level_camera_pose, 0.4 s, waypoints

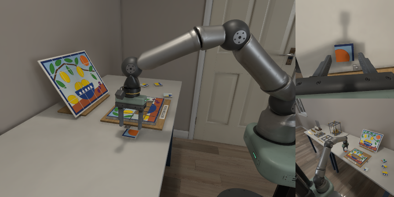R -59 365 610, -3 100 -10, -96 0 27, 66. Base. Camera 415, 1 38 92, 100 -2 0
R485591402497600490404500527066 B500500500

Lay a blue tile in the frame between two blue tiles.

R485598402497599490404500527066
